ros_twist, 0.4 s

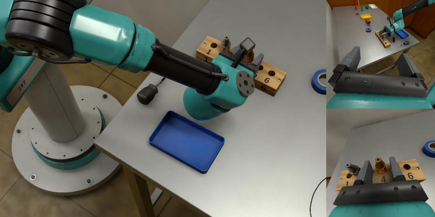R 705 71 59, 17 94 -29, 98 -18 0, 44. L 413 313 272, 76 -58 -29, -63 -77 -11, 94. Camera 824 -546 883, -26 43 -87, 90 43 -5

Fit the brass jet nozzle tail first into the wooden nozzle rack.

right_twist: {linear: {x: -0.014, y: -0.079, z: 0.105}, angular: {x: 0.00, y: 0.00, z: 0.00}}
right_gripper: {position: 0.044}
left_twist: {linear: {x: 0.000, y: 0.000, z: 0.000}, angular: {x: 0.00, y: 0.00, z: 0.00}}
left_gripper: {position: 0.094}
